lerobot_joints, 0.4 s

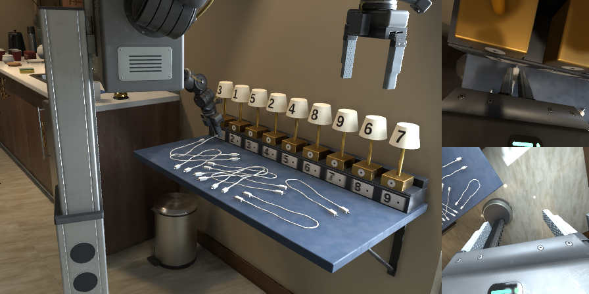R joints -22 133 22 119 -62 30 143, 417 -434 492, 0 0 -100, 0 -100 0, 110. L joints 32 53 -48 47 -34 -14 81, 534 650 39, 42 16 -89, 34 -94 -1, 12. Torso joints 923. Base. Camera -111 -1039 604, 34 88 -33, 94 -35 3
{"right_j1.pos": -22.4, "right_j2.pos": 133.2, "right_j3.pos": 21.6, "right_j4.pos": 119.0, "right_j5.pos": -62.5, "right_j6.pos": 30.2, "right_j7.pos": 143.4, "right_grip.pos": 100, "left_j1.pos": 31.7, "left_j2.pos": 52.6, "left_j3.pos": -48.1, "left_j4.pos": 47.4, "left_j5.pos": -34.0, "left_j6.pos": -13.7, "left_j7.pos": 80.7, "left_grip.pos": 11, "t1.pos": 922.6, "forward.pos": 0.0, "left.pos": 0.0, "turn_left.pos": 0.0}

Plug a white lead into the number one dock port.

{"right_j1.pos": -22.9, "right_j2.pos": 133.6, "right_j3.pos": 21.8, "right_j4.pos": 118.6, "right_j5.pos": -62.3, "right_j6.pos": 30.3, "right_j7.pos": 143.5, "right_grip.pos": 100, "left_j1.pos": 35.8, "left_j2.pos": 49.3, "left_j3.pos": -49.3, "left_j4.pos": 39.2, "left_j5.pos": -34.1, "left_j6.pos": -11.0, "left_j7.pos": 77.0, "left_grip.pos": 0, "t1.pos": 922.5, "forward.pos": -0.1, "left.pos": 0.0, "turn_left.pos": 0.0}
